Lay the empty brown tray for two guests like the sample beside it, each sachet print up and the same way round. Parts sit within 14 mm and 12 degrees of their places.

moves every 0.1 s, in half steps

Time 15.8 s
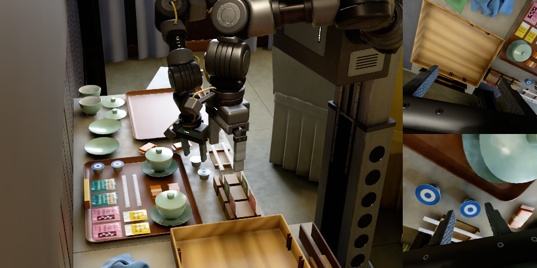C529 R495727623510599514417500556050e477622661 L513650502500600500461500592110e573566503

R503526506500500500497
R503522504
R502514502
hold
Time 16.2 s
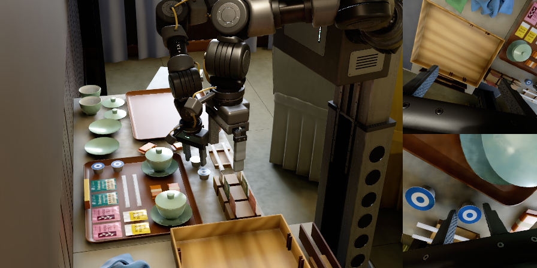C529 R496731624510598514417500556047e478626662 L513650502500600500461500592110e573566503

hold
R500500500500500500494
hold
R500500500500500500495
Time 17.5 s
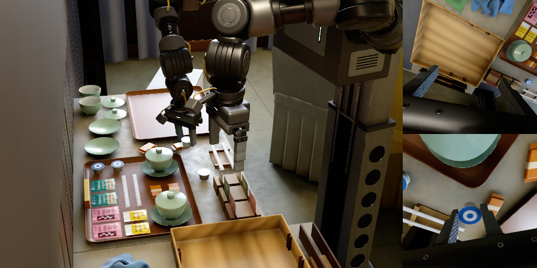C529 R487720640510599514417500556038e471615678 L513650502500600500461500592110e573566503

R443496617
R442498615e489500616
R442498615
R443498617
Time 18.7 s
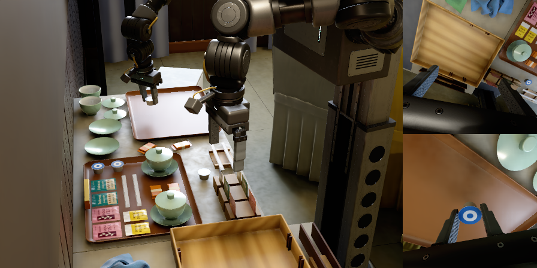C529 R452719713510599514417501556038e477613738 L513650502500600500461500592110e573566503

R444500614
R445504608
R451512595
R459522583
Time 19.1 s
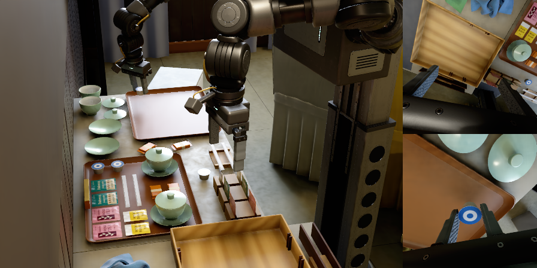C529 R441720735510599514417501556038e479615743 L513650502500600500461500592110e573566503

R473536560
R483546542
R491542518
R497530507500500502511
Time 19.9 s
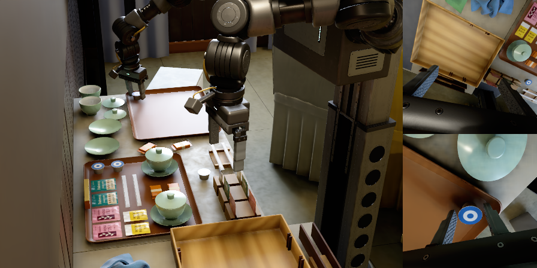C529 R437731745510599514417500556049e479623739 L513650502500600500461500592110e573566503

hold
hold
hold
R500498500
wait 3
R500474492
R504448479
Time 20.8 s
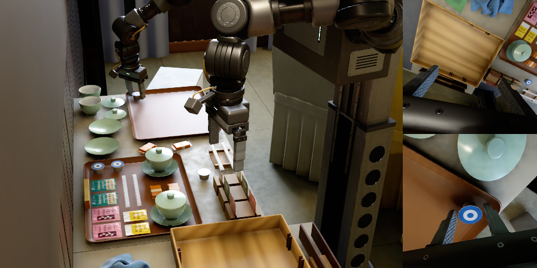C529 R437729744510599514417500556049e479622740 L513650502500600500461500592110e573566503

R518438446
R539448413502500500505
R552466388
R557482379
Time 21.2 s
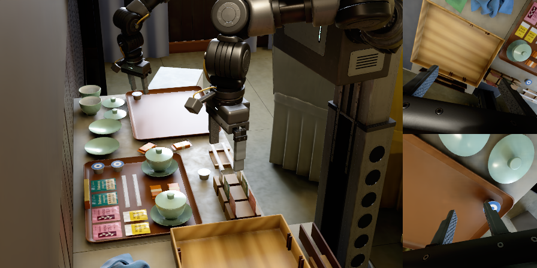C529 R443718728509599515417499556050e479614743 L513650502500600500461500592110e573566503

R558492377e484498466
R560496377e479498453
R560496377e477500443
R560496377
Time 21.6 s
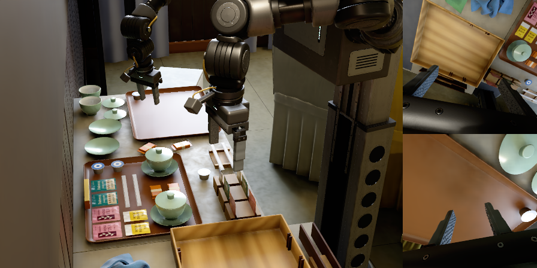C529 R455717703509598515417499556054e475614735 L513650502500600500461500592110e573566503

R560496377
R560496377
R560496377e478502402
R560496377e481494390
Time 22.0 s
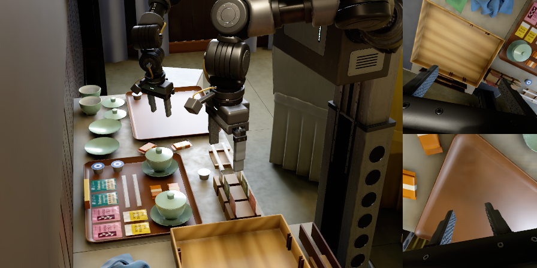C529 R467716677509598515417499556054e470616717 L513650502500600500461500592110e573566503

R559494379e488492390
R558496377e496502391
R561498379e502498382
R558494377e511492376
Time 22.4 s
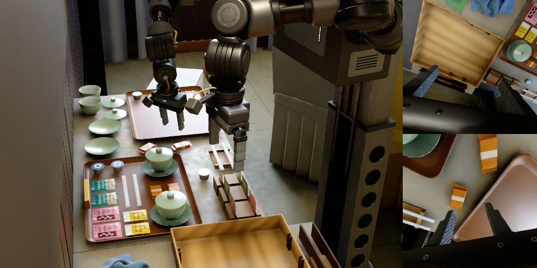C529 R479715652510598515417500556054e469615693 L513650502500600500461500592110e573567504

R559496379e520498378
R558496377e529506383
R559500379e537512383
R559500381e545500384
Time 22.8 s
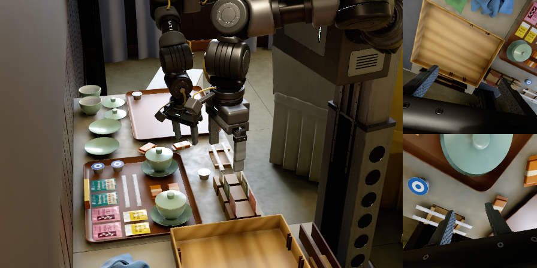C529 R490715626510598515417500556054e474616668 L513650502500600500461500592110e573566503

R553508394e549494395
R546516408498498500500
R536532432
R526544456
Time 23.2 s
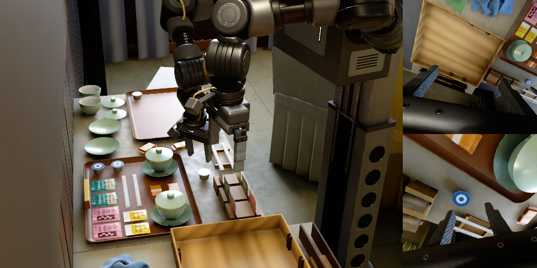C529 R500718607510598515417500556054e484618648 L513650502500600500461500592110e573566503

R512534479
hold
hold
hold
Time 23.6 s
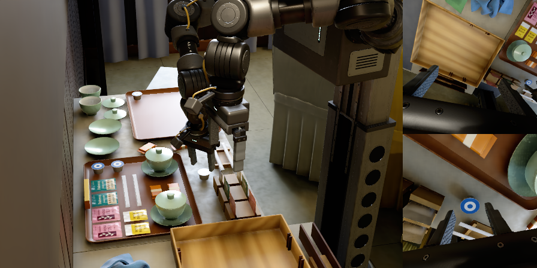C529 R501722604510598514417500556054e486622645 L513650502500600500461500592110e573566503

hold
hold
R502514502
R503528504500500500494
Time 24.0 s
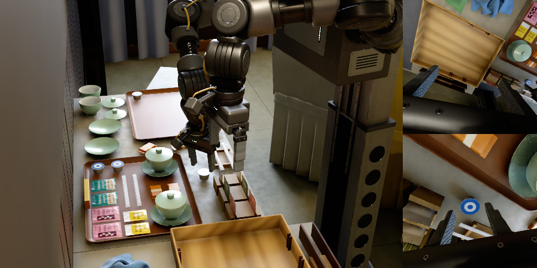C529 R502724605510598514417500556054e486622645 L513650502500600500461500592110e573566503

R503532506
R503526506
R503524506
R503522504
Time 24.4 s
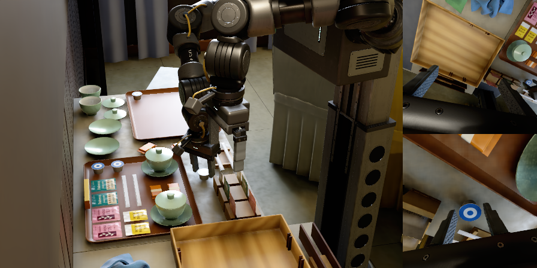C529 R502729605510598514417500556048e488627645 L513650502500600500461500592110e573566503

R502516502
hold
hold
R500498500500500500494
hold
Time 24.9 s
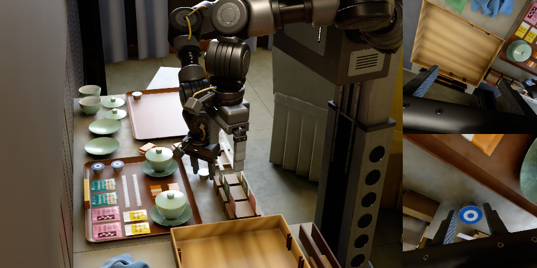C529 R502731606510598514417500556048e488628645 L513650502500600500461500592110e573566503

hold
R500500500500500500494
hold
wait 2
R500500502500500500497
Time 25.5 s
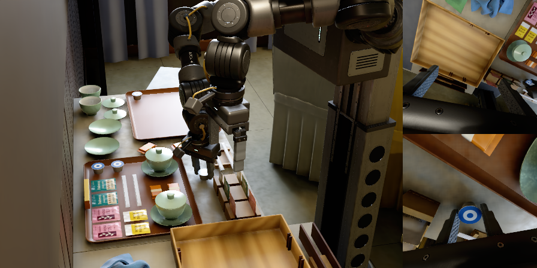C529 R502731606510598514417500556038e488628645 L513650502500600500461500592110e573566503

hold
hold
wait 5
R494472511
R487448527e469454528
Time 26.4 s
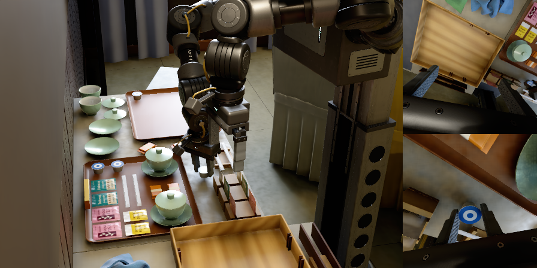C529 R502728607510598514417500556038e487627646 L513650502500600500461500592110e573566503

R473444562e450448558
R463460596e442460590
R455476618e441474609
R452488623e450480611
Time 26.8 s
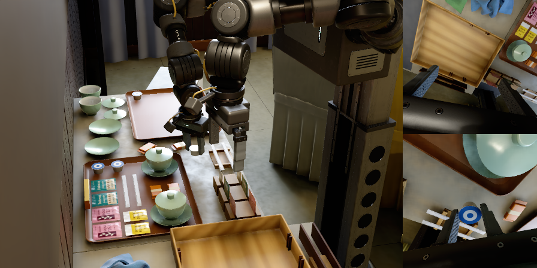C529 R495720623509599514417500556038e476618663 L513650502500600500461500592110e573566503

R452496625e458482614
R454498625
R456498622
R456498624
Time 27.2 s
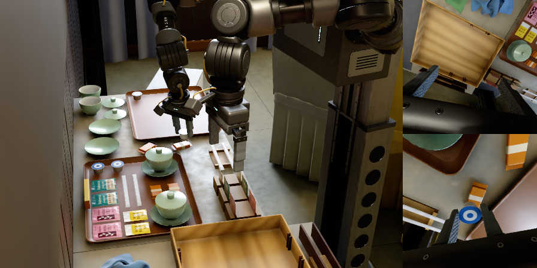C529 R485720652510599514417500556038e469615687 L513650502500600500461500592110e573566503

R454498623e492482618
R454498623e500490620
R454498623e510500626
R456498624e517498621
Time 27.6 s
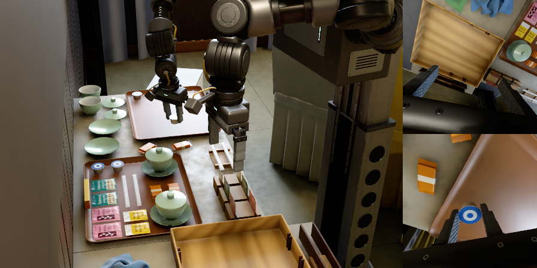C529 R476719678510598514417500556038e469613713 L513650502500600500461500592110e573566503

R452498625e523498614
R452498623e531498610
R454498623e535498601
R454498623
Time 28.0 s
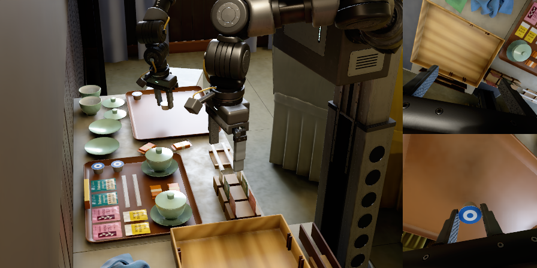C529 R466719704510599514417500556038e476613736 L513650502500600500461500592110e573566503

R454498623
R454498623e541504576
R455500618e538504564
R459504618e532502549
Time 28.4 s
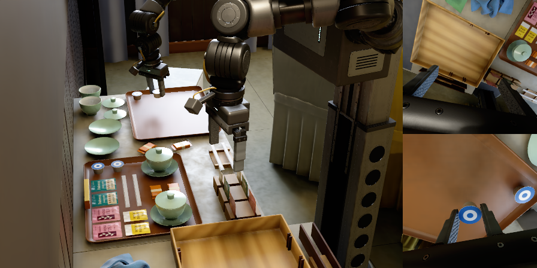C529 R457719729510599514417500556038e484613751 L513650502500600500461500592110e573566503

R461512607e522504532
R468522587e511510514
R478536565
R486544545
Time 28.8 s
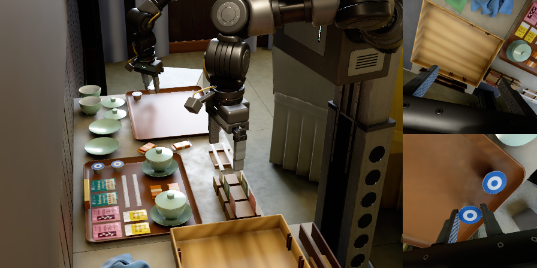C529 R452725746510598514417500556038e487615755 L513650502500600500461500592110e573566503

R494542523
R497530507500500500511
R500516498
hold
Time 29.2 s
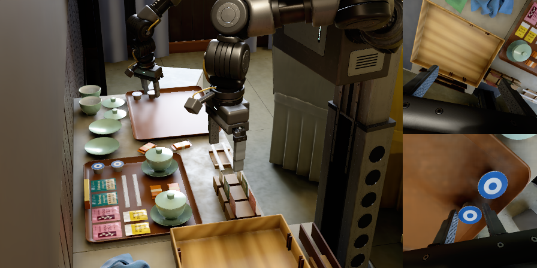C529 R451730748510598514417501556049e486619753 L513650502500600500461500592110e573566503

hold
hold
hold
R501472494
R502446479
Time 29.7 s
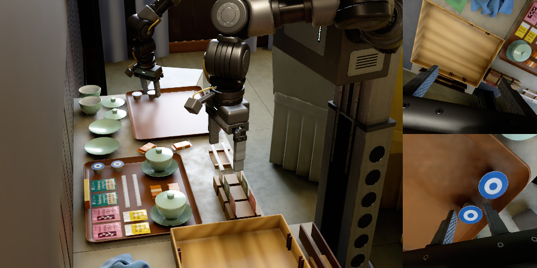C529 R451729748510598514417500556049e486618754 L513650502500600500461500592110e573566503

R513438441500504500500
R529450403502510500500
R536468379504518497500e475486462
R539484371503524495500e465496444
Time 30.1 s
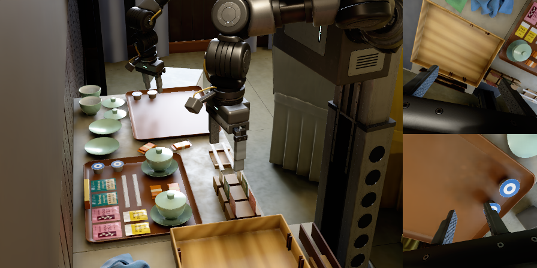C529 R455719734510598514420500560049e484613752 L513650502500600500461500592110e573566503

R542492368503524495500e461504432
R545496370501522496500e462512428
R544496368501522496500e465514421
R544496366502522498500e465512411
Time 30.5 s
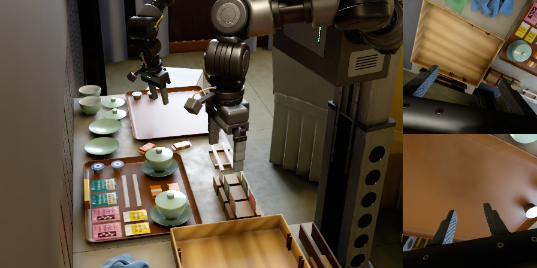C529 R464717703516598514432500573049e476615737 L513650502500600500461500592110e573566503

R544498366502520498500e464502397
R543498370501520496500e470502394
R543498370501524496500e478508396
R543500370504526497500
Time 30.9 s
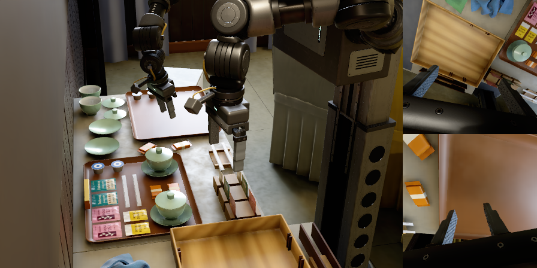C529 R472716675520597513444500583049e470616716 L513650502500600500461500592110e573566503

R541510382504522497500
R536518400502516498500
R531534425500510498500
R523544449
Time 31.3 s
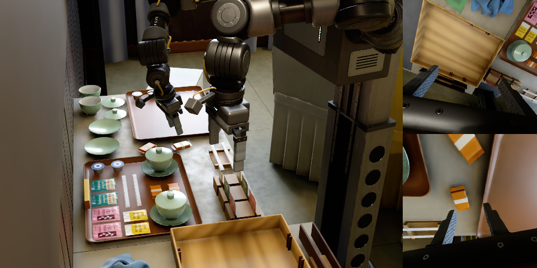C529 R480720654523597512455499589049e469622697 L513650502500600500461500592110e573566503

R512534475
hold
hold
hold
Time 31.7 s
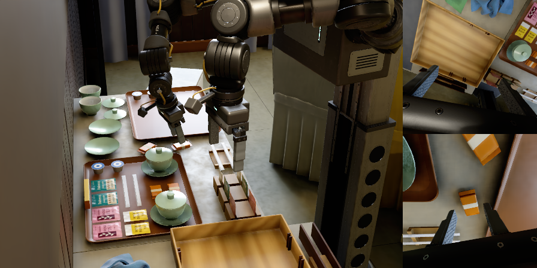C529 R481724651523597512455500589049e470626694 L513650502500600500461500592110e573566503

R505516503
R509534504500500500494
R511540506e506522497
R507534505e504514497
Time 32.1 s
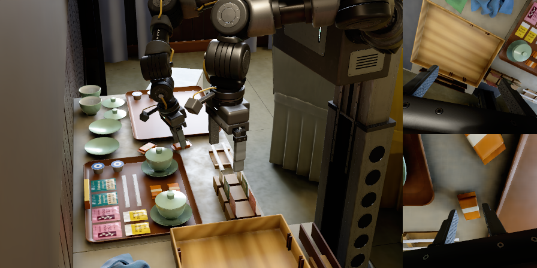C529 R483730652523596512455500589043e471629693 L513650502500600500461500592110e573566503

R505520503498500500497e502510500
hold
hold
R500500500500500500494
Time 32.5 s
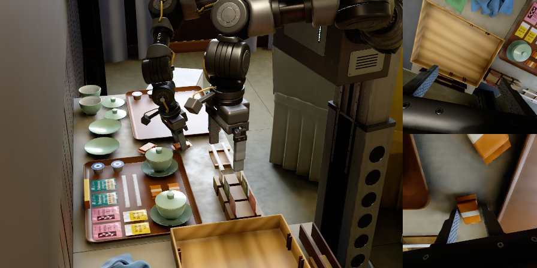C529 R483732652523597511455501589040e471630694 L513650502500600500461500592110e573566503

hold
R500500500500500500494
hold
hold
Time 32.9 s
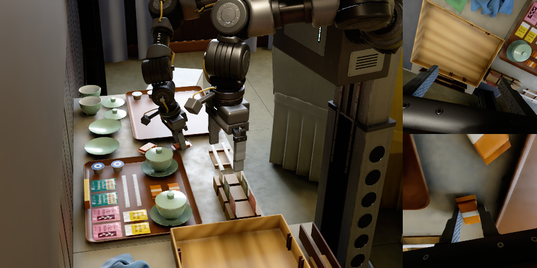C529 R483732652523597511455500589031e471630693 L513650502500600500461500592110e573566503

hold
R498472511500500500497
R497448525
R497446547500490502500
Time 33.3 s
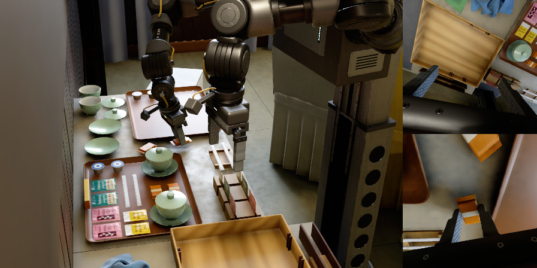C529 R483727654523597511455500589030e470627697 L513650502500600500461500592110e573566503

R502466567500478500500
R500480567502464500500
R499488559502454500500
R499492557500448500500
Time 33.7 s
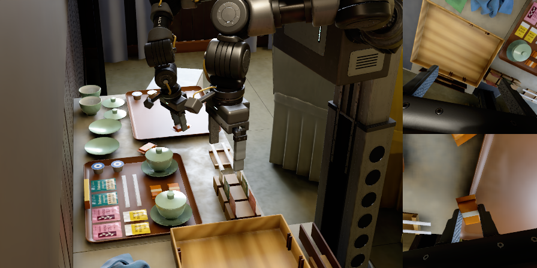C529 R483722667519597517436500577030e470622706 L513650502500600500461500592110e573566503

R502494563500446498500e499480527
R502496575500446500500e501480536
R502496585502446500500e503482550
R501498589502446500500e507488560
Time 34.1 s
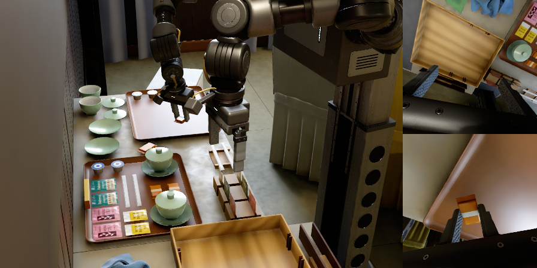C529 R484721682512597523412500547030e470618714 L513650502500600500461500592110e573566503

R500498587500446500500e510484563
R501500579500446500500
R500500567500446500500
R498502555500446500500
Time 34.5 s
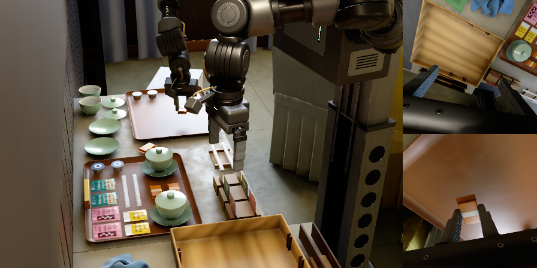C529 R484721698502597525400500509030e473616726 L513650502500600500461500592110e573566503

R499504549502448500500
R500510555502462500500
R502518563500478500500
R501532557500490500500e531528565
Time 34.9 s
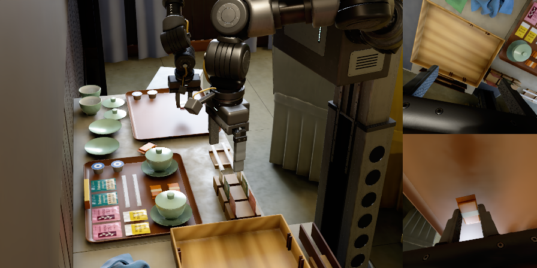C529 R484723709496597526402500482030e476616737 L513650502500600500461500592110e573566503

R500540545e530542553
R501538524e520538531
R500530508500500500512e511526514
R500516498
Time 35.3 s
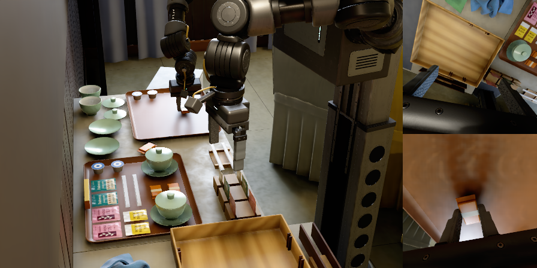C529 R484731716495597526402500480030e481624744 L513650502500600500461500592110e573566503

hold
hold
hold
hold
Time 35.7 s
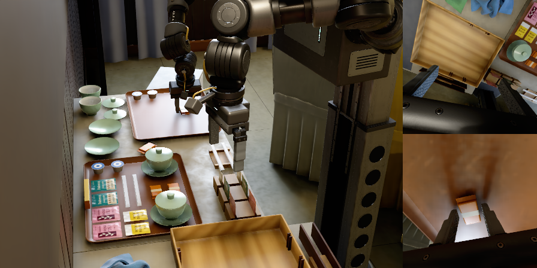C529 R484731716495597526402500480042e481624744 L513650502500600500461500592110e573566503

hold
hold
hold
R498474490
R495450474498502500500
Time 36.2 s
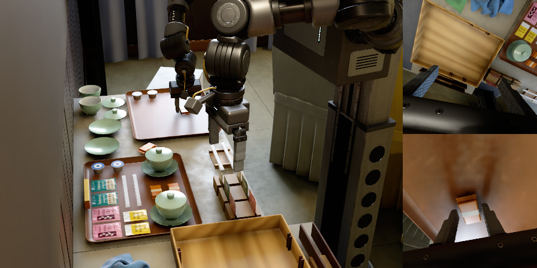C529 R484730715495597525402500480042e481623743 L513650502500600500461500592110e573566503

R481442444498508500500
R469452420498516500506
R460466406496530501500e464478419
R460480404496544501500e465472413
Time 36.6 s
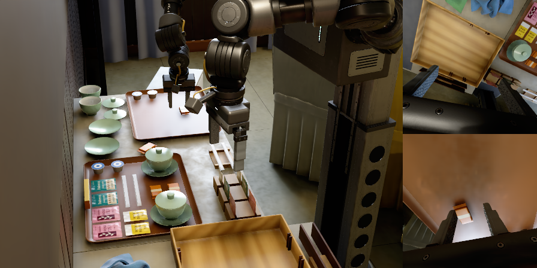C529 R478720701497597524400499491048e475618733 L513650502500600500461500592110e573566503

R456488394494550501500e470482404
R450490385493548503500e476492405
R449492379492544501500
R449492379492544501500
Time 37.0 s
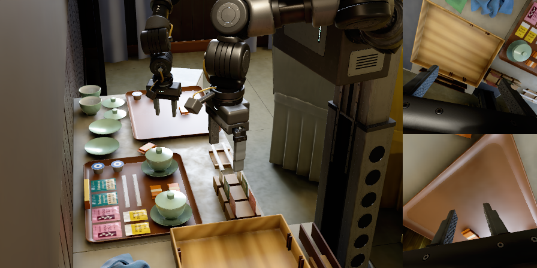C529 R468717678504598519403499525048e470616714 L513650502500600500461500592110e573566503

R452496387492548501500
R456500398493550503500e497504419
R461506414494540501500e499498419
R466514425496528501500e504508422
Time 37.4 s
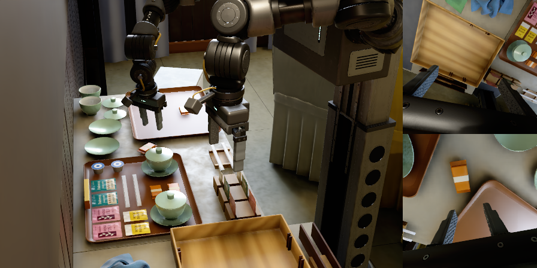C529 R458717656508599513417500556048e469617696 L513650502500600500461500592110e573566503

R475530442498514502500e508526433
R482542457e512534445
R490532479e508522468
R497512493498500500500
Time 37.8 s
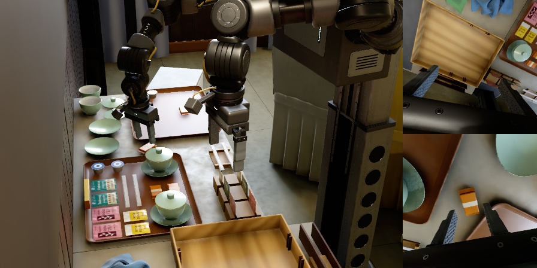C529 R454724647509599512421500561048e470622684 L513650502500600500461500592110e573566503

hold
hold
hold
R500518502
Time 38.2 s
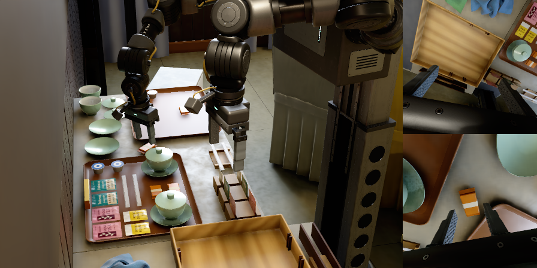C529 R454724647509599511421500561048e470622685 L513650502500600500461500592110e573566503

R501536504500500500494
R503544506
R503536506
R503522504500500502495
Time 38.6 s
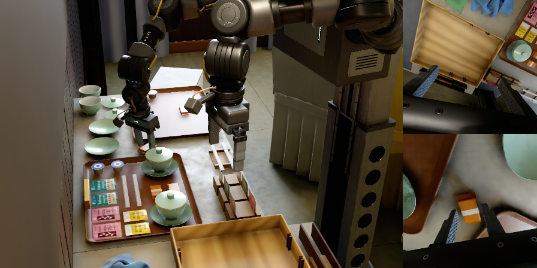C529 R455732648509599511421500561042e472627684 L513650502500600500461500592110e573566503

hold
hold
R500498500500500500494
hold
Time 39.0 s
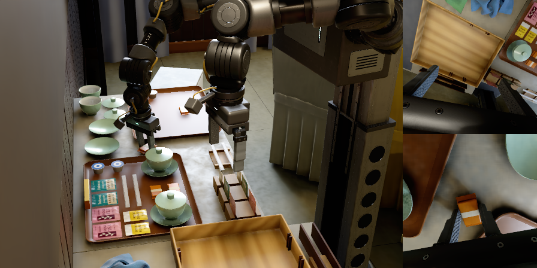C529 R455733648508599511421500561034e472628684 L513650502500600500461500592110e573566503

R500500500500500500494
hold
hold
hold
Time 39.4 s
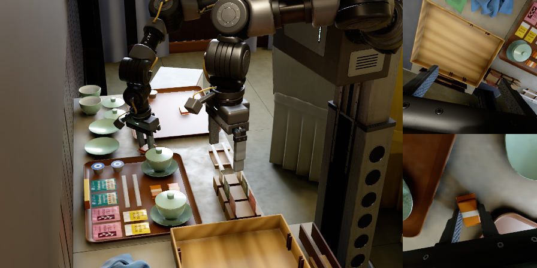C529 R455733648508599511421499561030e472628684 L513650502500600500461500592110e573566503

R503472506500500500497
R509444515500498500500
R522434541500494500500
R540444570500486498500e486452590
